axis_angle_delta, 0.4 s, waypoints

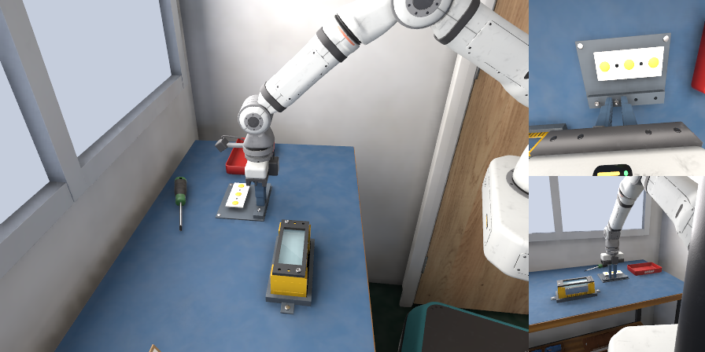R 661 182 827, -1 -1 -100, 29 -96 0, 15. Camera 318 852 1371, 38 -76 -54, -90 -43 -3

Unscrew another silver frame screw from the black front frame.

position: -0.5 0.7 2.3; rotation: 0.00 0.00 -1.00 4.0
